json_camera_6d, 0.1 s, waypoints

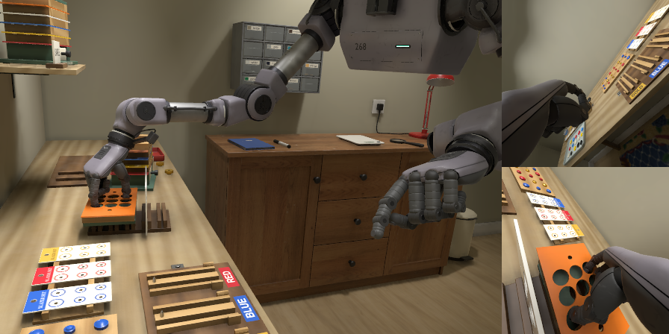R -335 85 943, 4 95 30, -63 26 -73, 43, tips 15 6 124, 24 84 125, 5 44 70, -11 40 63, -27 38 57. L 216 98 503, -22 94 -26, 86 31 41, 0, tips 32 -78 94, 26 -110 121, 5 -40 64, -11 -38 59, -27 -36 54. Base. Camera 396, 5 -97 -26
{"right": {"position": [-0.335, 0.085, 0.943], "rotation": [0.773, 0.164, -0.612, -0.633, 0.256, -0.731], "gripper": 0.043, "thumb": [0.015, 0.006, 0.124], "index": [0.024, 0.084, 0.125], "middle": [0.005, 0.044, 0.070], "ring": [-0.011, 0.040, 0.063], "little": [-0.027, 0.038, 0.057]}, "left": {"position": [0.216, 0.098, 0.503], "rotation": [-0.467, 0.132, 0.874, 0.857, 0.311, 0.411], "gripper": 0.000, "thumb": [0.032, -0.078, 0.094], "index": [0.026, -0.110, 0.121], "middle": [0.005, -0.040, 0.064], "ring": [-0.011, -0.038, 0.059], "little": [-0.027, -0.036, 0.054]}, "base": [0.000, 0.000, 0.000]}

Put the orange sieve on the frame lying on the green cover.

{"right": {"position": [-0.334, 0.065, 0.938], "rotation": [0.765, 0.170, -0.621, -0.643, 0.245, -0.725], "gripper": 0.038, "thumb": [0.015, 0.010, 0.124], "index": [0.024, 0.083, 0.125], "middle": [0.005, 0.043, 0.073], "ring": [-0.011, 0.040, 0.066], "little": [-0.027, 0.038, 0.059]}, "left": {"position": [0.216, 0.098, 0.503], "rotation": [-0.467, 0.132, 0.874, 0.857, 0.312, 0.411], "gripper": 0.000, "thumb": [0.032, -0.078, 0.094], "index": [0.027, -0.110, 0.121], "middle": [0.005, -0.040, 0.065], "ring": [-0.011, -0.038, 0.059], "little": [-0.027, -0.036, 0.054]}, "base": [0.000, 0.000, 0.000]}
